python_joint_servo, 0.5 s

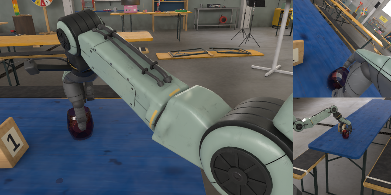R joints -46 33 80 -14 -79 22, 590 482 831, -1 0 -100, 93 38 0, 46, tips 20 12 149, 19 99 150, 8 54 77, -13 51 68. Torso joints 567. Camera 61 302 1116, 91 0 -41, -1 -100 -2
arm.servo_j([-0.800, 0.574, 1.403, -0.245, -1.382, 0.389])
arm.gripper.move(0.046)
arm.move_thumb(0.020, 0.012, 0.149)
arm.move_index(0.019, 0.099, 0.150)
arm.move_middle(0.008, 0.054, 0.077)
arm.move_ring(-0.013, 0.051, 0.068)
torso.move(0.567)

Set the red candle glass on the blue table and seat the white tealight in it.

arm.servo_j([-0.800, 0.584, 1.425, -0.244, -1.413, 0.381])
arm.gripper.move(0.058)
arm.move_thumb(0.020, 0.002, 0.149)
arm.move_index(0.019, 0.110, 0.150)
arm.move_middle(0.008, 0.052, 0.089)
arm.move_ring(-0.013, 0.049, 0.078)
